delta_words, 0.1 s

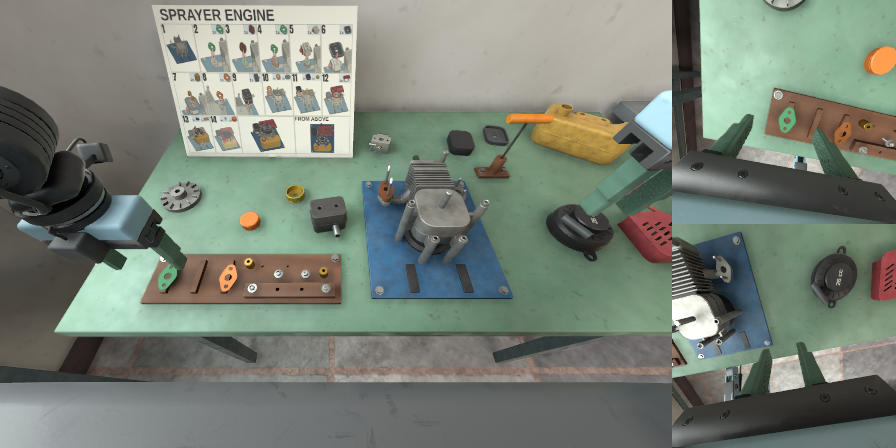R 328 224 190, 0 100 0, 100 0 2, 35. L -281 333 171, -1 100 0, 100 1 0, 82. Base. Head 0 54. Camera 397, 0 81 58, 100 0 0

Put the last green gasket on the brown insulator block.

R left 8 up 14 away 11 tipaway 0 L right 6 down 17 near 5 tipright 1 close 40 B500500500
